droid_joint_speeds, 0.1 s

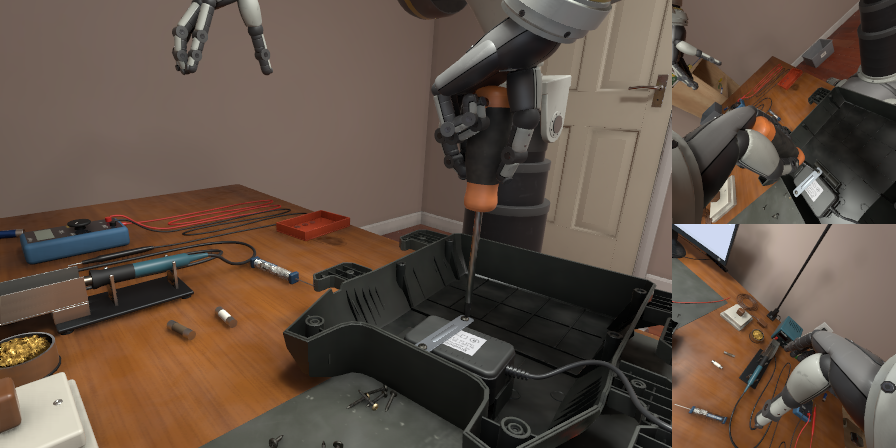R joints 107 34 -107 109 -125 69 -95, 593 -69 280, 0 0 -100, 100 0 0, 81, tips 13 -10 103, 18 89 104, 3 90 105, -11 90 102, -24 88 86. L joints 78 59 -83 91 115 -70 -70, 515 237 192, -8 3 -100, 9 100 3, 21, tips 13 -25 104, 19 -58 105, 6 -59 105, -9 -36 47, -18 -35 43. Torso joints 264. Camera 836 427 254, -61 -73 -30, -77 63 1

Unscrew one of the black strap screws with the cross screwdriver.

[0.00, -0.01, 0.00, -0.02, 0.01, 0.00, -0.01, 0.00, 0.000, 0.000, 0.000, 0.000, 0.000, 0.000, 0.000, 0.000, 0.000, 0.000, 0.000, 0.000, 0.000, 0.000, 0.000, -0.08, -0.01, 0.00, -0.06, -0.01, 0.04, -0.08, 0.92, 0.000, 0.000, 0.000, 0.000, 0.000, 0.000, 0.000, 0.000, 0.000, 0.000, 0.000, 0.000, 0.000, 0.000, 0.000, -0.002]
